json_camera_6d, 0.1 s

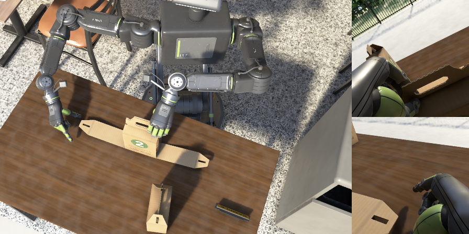R -429 44 1607, 59 53 62, -18 83 -53, 72, tips 15 -12 123, 16 106 124, 6 43 74, -10 40 66, -21 39 59. L -91 50 1438, -29 56 77, 25 -74 63, 1, tips 16 -38 121, 20 -53 125, 4 -55 125, -13 -54 121, -27 -54 110. Base. Camera 1511, 5 -44 -90
{"right": {"position": [-0.429, 0.044, 1.607], "rotation": [0.789, -0.199, -0.582, -0.183, 0.827, -0.531], "gripper": 0.072, "thumb": [0.015, -0.012, 0.123], "index": [0.016, 0.106, 0.124], "middle": [0.006, 0.043, 0.074], "ring": [-0.010, 0.040, 0.066], "little": [-0.021, 0.039, 0.059]}, "left": {"position": [-0.091, 0.050, 1.438], "rotation": [-0.925, -0.373, -0.075, 0.246, -0.736, 0.630], "gripper": 0.001, "thumb": [0.016, -0.038, 0.121], "index": [0.020, -0.053, 0.125], "middle": [0.004, -0.055, 0.125], "ring": [-0.013, -0.054, 0.121], "little": [-0.027, -0.054, 0.110]}, "base": [0.000, 0.000, 0.000]}

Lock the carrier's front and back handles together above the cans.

{"right": {"position": [-0.429, 0.044, 1.607], "rotation": [0.789, -0.199, -0.582, -0.183, 0.827, -0.531], "gripper": 0.072, "thumb": [0.015, -0.013, 0.122], "index": [0.016, 0.106, 0.124], "middle": [0.006, 0.044, 0.073], "ring": [-0.010, 0.040, 0.066], "little": [-0.021, 0.039, 0.059]}, "left": {"position": [-0.091, 0.052, 1.441], "rotation": [-0.925, -0.372, -0.074, 0.244, -0.733, 0.635], "gripper": 0.000, "thumb": [0.018, -0.053, 0.116], "index": [0.019, -0.040, 0.120], "middle": [0.005, -0.047, 0.122], "ring": [-0.012, -0.052, 0.120], "little": [-0.027, -0.051, 0.110]}, "base": [0.000, 0.000, 0.000]}
